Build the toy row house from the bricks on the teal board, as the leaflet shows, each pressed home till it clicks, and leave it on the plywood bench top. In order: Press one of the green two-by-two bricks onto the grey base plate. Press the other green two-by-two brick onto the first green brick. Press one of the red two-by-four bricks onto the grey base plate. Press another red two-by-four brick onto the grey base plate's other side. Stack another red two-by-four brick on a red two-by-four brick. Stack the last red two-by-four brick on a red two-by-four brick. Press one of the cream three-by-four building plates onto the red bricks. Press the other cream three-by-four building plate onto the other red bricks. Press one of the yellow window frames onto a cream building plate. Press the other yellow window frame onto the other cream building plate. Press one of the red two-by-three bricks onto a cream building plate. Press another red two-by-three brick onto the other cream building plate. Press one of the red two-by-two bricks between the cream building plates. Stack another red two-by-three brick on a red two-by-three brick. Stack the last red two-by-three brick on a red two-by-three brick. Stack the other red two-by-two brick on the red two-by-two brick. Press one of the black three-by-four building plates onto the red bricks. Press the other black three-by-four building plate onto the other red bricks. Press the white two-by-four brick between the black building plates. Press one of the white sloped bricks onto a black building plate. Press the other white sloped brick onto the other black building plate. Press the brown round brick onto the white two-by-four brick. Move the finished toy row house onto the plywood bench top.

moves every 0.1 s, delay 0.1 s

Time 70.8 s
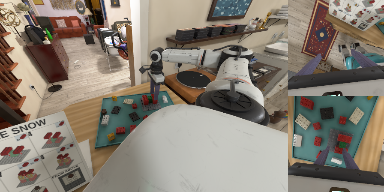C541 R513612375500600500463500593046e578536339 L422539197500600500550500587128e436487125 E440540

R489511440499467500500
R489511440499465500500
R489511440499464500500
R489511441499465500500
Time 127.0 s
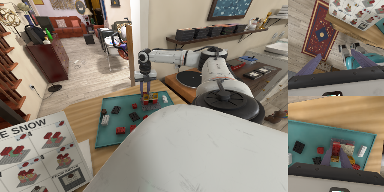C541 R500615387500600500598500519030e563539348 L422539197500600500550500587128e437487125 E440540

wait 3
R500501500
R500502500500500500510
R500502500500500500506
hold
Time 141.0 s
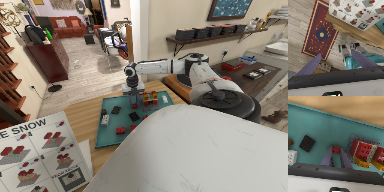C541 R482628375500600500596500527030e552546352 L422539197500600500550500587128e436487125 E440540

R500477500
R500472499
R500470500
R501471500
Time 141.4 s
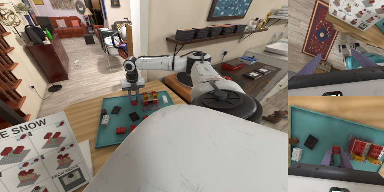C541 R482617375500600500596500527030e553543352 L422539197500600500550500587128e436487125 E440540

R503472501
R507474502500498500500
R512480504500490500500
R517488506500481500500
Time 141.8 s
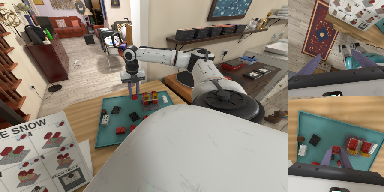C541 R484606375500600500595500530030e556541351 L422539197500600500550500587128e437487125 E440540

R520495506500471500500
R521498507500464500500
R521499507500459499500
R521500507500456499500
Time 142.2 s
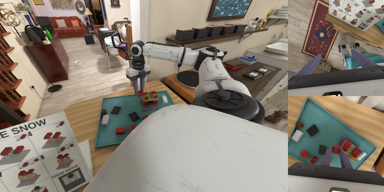C541 R493603378500600500571500570030e563539348 L422539197500600500550500587128e436487125 E440540

R521500507500455500500
R521500507500456500500
R521500507500461500500
R520500506500466500500
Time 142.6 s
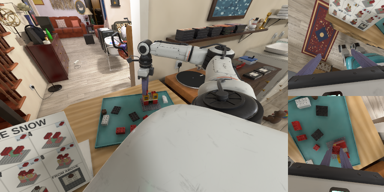C541 R502603381500600500513500599030e569536345 L422539197500600500550500587128e436487125 E440540

R517502505500476500500
R513504504501486500500
R507504502501494500500
R501503501500498500500
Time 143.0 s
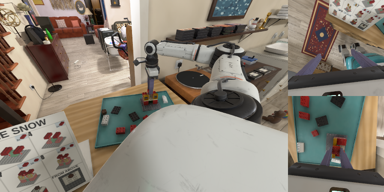C541 R509604383500600501481499598030e573534343 L422539197500600500550500587128e436487125 E440540

R500502500
R500502500
hold
hold
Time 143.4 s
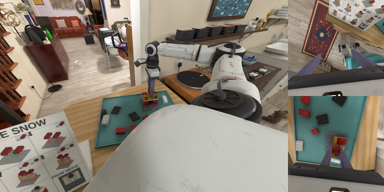C541 R509605383500600500481500598030e572534343 L422539197500600500550500587128e436487125 E440540

hold
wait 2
R500500500501499494500
R500500499502499488500
R499502500502500491500
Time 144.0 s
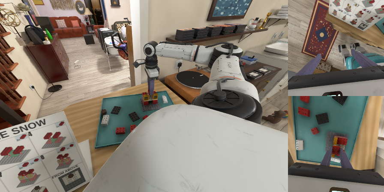C541 R509605383509600502480500598030e569536345 L422539197500600500550500587128e436487125 E440540

R499503500
R500502500
R499502500
R498503500500500501500
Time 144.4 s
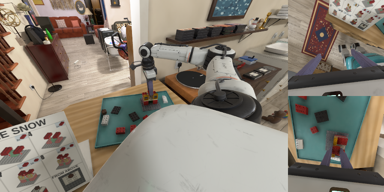C541 R508606383511599502480500598030e567537346 L422539197500600500550500587128e436487125 E440540

R499504500499500503500
R500504500499500506500
R501506500499500508500
R501509500499500506500
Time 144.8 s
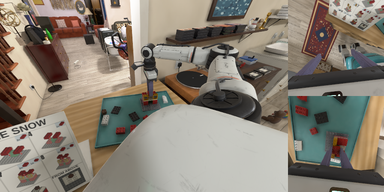C541 R508608383503600501480500598030e571535344 L422539197500600500550500587128e436487125 E440540

R501512500499500503500
R500513500
R500513500
R500509500
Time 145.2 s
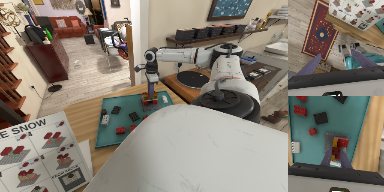C541 R508614383501600500480500598030e571535344 L422539197500600500550500587128e437487125 E440540

R500506500
R500506500
R500508500
R500510500
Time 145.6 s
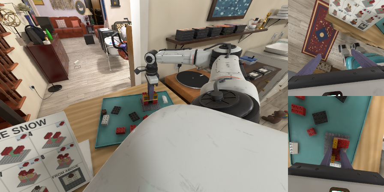C541 R508616384501600500480500598030e571535344 L422540197500600500550500587128e436487125 E440540

R500509500
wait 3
R500508500
R500504500
R500500500
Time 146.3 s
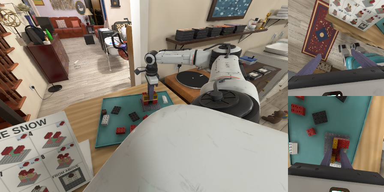C541 R508616384500600500480500598030e571535344 L422540197500600500550500587128e436488125 E440540

R500498500
R500496500
hold
hold
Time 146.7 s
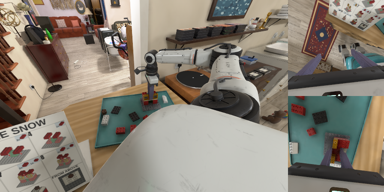C541 R509615383501600500480500598030e571535344 L422539197500600500550500587128e437487125 E440540

R500499500
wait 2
R500501500
R500503500500500500510
R500502500500500500506
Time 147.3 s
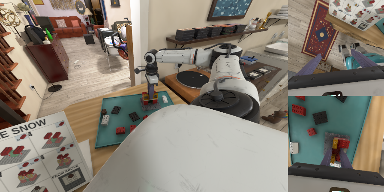C541 R509615383501600500480500598030e571535344 L422539197500600500550500587128e437487125 E440540

hold
hold
R500499500
R500493500
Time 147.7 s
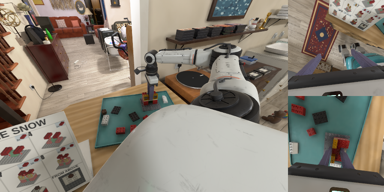C541 R508615383501600500480500598036e571535344 L422539197500600500550500587128e436487125 E440540

R500484500
R499475498
R497472495500501500504
R492481483500507500500
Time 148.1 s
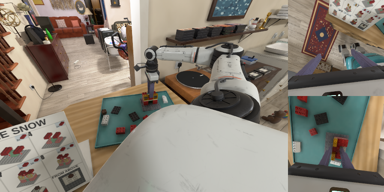C541 R508607383501600500481500598036e572534343 L422539197500600500550500587128e436487125 E440540

R487493471500515500500
R483504465500523500500
R482511463499530500500
R482514462499536500500
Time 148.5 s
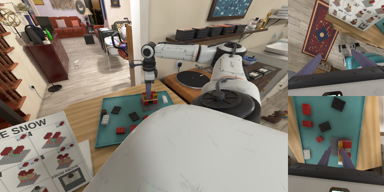C541 R502605370501600501507499600040e572534344 L422539197500600500550500587128e436487125 E440540

R482515462499540500500
R482514461499543501500
R482514461500544501500
R482514462500543500500
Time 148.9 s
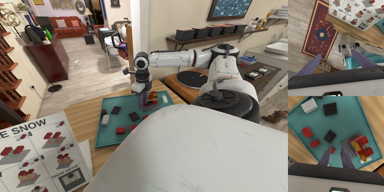C541 R494611353501600500564499577040e567537346 L422539197500600500550500587128e437487125 E440540

R481514462499541500500
R482513462499537501500
R483513464500532501500
R487511473500524500500
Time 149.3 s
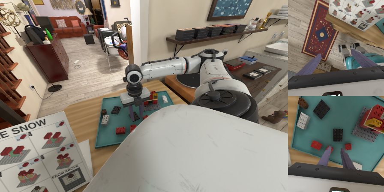C541 R486617336500600500596500529040e558544350 L422539197500600500550500587128e437487125 E440540

R492508483499516500500
R496506492499508501500
R499506497e498499500
R500504499500500500500e499496501
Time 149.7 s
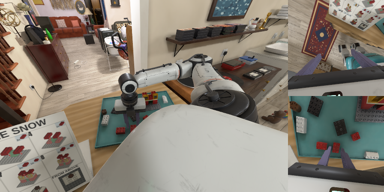C541 R483621330500600500600500509040e555546351 L422539197500600500550500587128e436487125 E440540

Re498499500
hold
hold
hold
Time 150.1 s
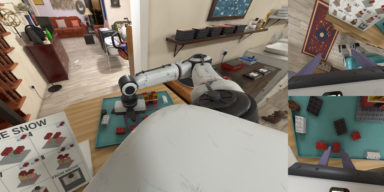C541 R483622330500600500600500509040e554546351 L422540197500600500550500587128e436488125 E440540

R500503501
R501507501
R501513501
R501516501
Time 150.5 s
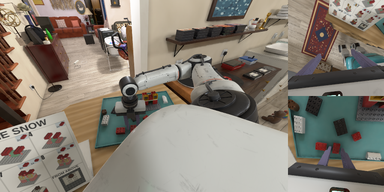C541 R483625330500600500600500509040e554547351 L422540197500600500550500587128e436488125 E440540

R500512500
R500507500
hold
hold
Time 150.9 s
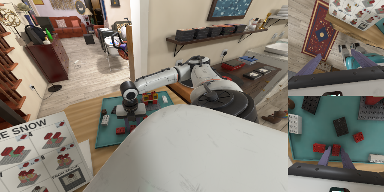C541 R483629330500600500600500509040e554548351 L422540197500600500550500587128e436488125 E440540

R500500499500500501480
hold
hold
hold
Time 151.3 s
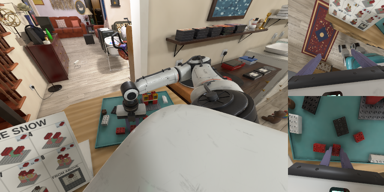C541 R483629330499600500600501509031e554548351 L422540197500600500550500587128e436488125 E440540

hold
hold
R501492503
R503483509500499499500
R507476525
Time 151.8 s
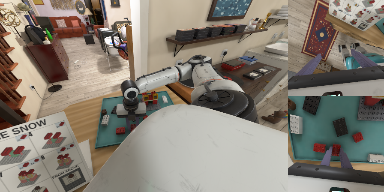C541 R484625332500600500600500510030e556546350 L422540197500600500550500587128e436487125 E440540

R511473541500498500500
R513471549500497500500
R514470552500497500500
R514470553500497500500
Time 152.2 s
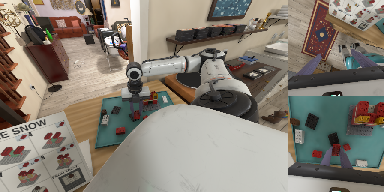C541 R489613352499600500599501513030e564539348 L422540197500600500550500587128e436488125 E440540

R515471553501497499500
R515477555501497499500
R515485556501497500500
R514496552501497500500
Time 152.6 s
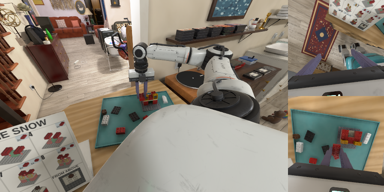C541 R497602379499600499598501518030e565538347 L422540197500600500550500587128e436488124 E440540

R512505545
R508514527
R502519509
R500515501
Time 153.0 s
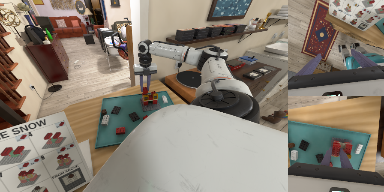C541 R500607388500600499598500519030e563539348 L422540197500600500550500587128e436488124 E440540

R499507500
R500503500
hold
hold
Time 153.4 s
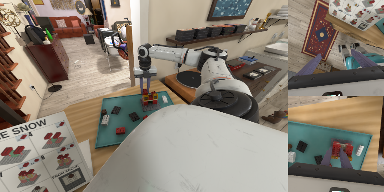C541 R499609388500600500598500519030e563540348 L422540197500600500550500587128e436488125 E440540

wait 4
R500501498500499500500
R500502496
R501502497
R501502499
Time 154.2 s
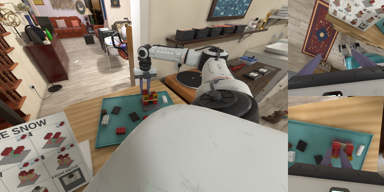C541 R500610387500600500598500520030e564539348 L422540197500600500550500587128e436487125 E440540

R500503500499500500500
R500504500
R500506500
R500510500
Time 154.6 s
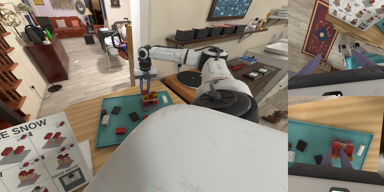C541 R500611388500600500598501520030e563540348 L422540197500600500550500587128e436488125 E440540

R500512500500500501500
R500513500
R500511500499499499500
R500511500500499498500
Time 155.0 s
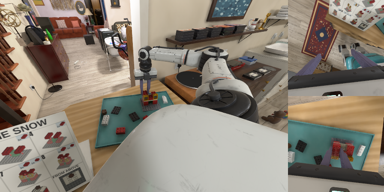C541 R499611388499600500598501520030e563540349 L422540197500600500550500587128e436488125 E440540

R500511500500500499500
hold
R500506500
R500501500
R500498500
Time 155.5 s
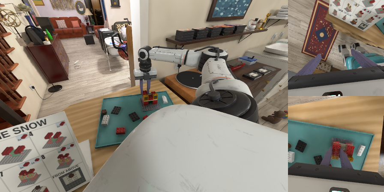C541 R499611388499600500598501520030e564540348 L422540197500600500550500587128e436488125 E440540

R500496500
hold
hold
hold
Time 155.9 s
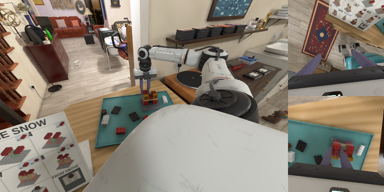C541 R500610387500600500598500520030e563540348 L422540197500600500550500587128e436487124 E440540

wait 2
R500501500
R500502500500500500510
R500502500500500500506
hold
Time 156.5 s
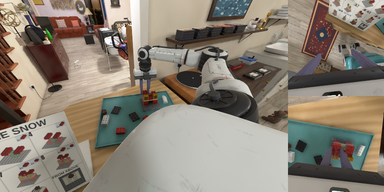C541 R499611387500600500598500520030e563540348 L422540197500600500550500587128e436487124 E440540

hold
hold
hold
R500499500
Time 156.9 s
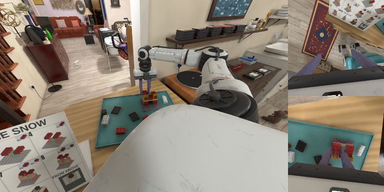C541 R500611387500600500598500520036e564540348 L422540197500600500550500587128e436488125 E440540

R500492500
R500484498500499500503
R496479492500497500500
R491480483500495500500
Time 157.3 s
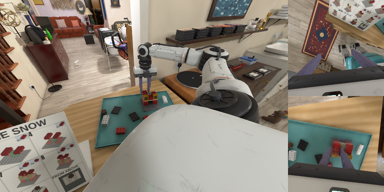C541 R499605386500600500598500522039e564539348 L422540197500600500550500587128e436488125 E440540

R483493470500487500500
R476507459500478500500
R473515453499470499500
R472517452499465499500
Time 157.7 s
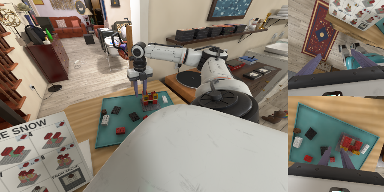C541 R489606370500600500586500551039e561540349 L422540197500600500550500587128e436487125 E440540

R472518451499462500500e482509507
R472517451499461501500e478508507
R472516451500461501500e474513506
R473516452500462500500e470516506
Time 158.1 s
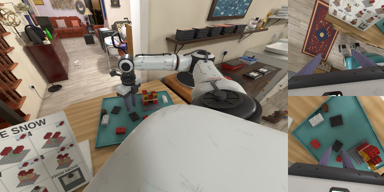C541 R477613348500600501543499590039e552545352 L422539197500600500550500586128e437487125 E440540

R474516453499465500500
R475514458499470500500
R483512469500478500500
R490509482500486501500
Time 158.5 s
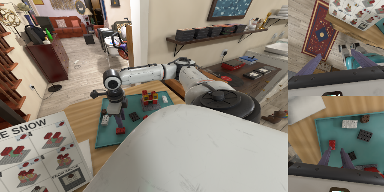C541 R467619330501600501499499600039e538552353 L422540197500600500550500587128e437487125 E440540

R496507492499493501500
R499505497
R500503500500500500500
hold
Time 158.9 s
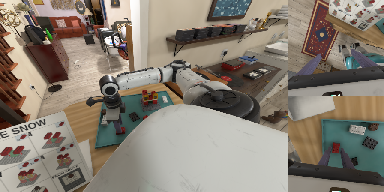C541 R466622328500600500492500600039e537553353 L422540197500600500550500587128e436487125 E440540

hold
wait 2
R500503500
R501507500
R501513500
